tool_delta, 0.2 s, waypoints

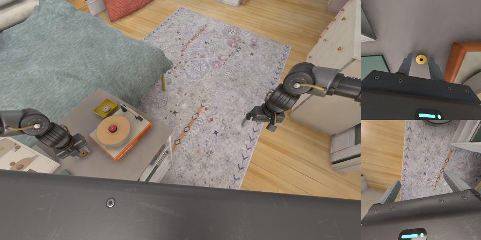R 364 618 337, 1 100 1, -100 1 8, 110. L -457 733 239, 0 100 0, 77 0 63, 42. Base. Camera 754, 2 86 51, 100 -2 0

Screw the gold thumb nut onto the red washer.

R500500500 L500500504500500500500 B500500500
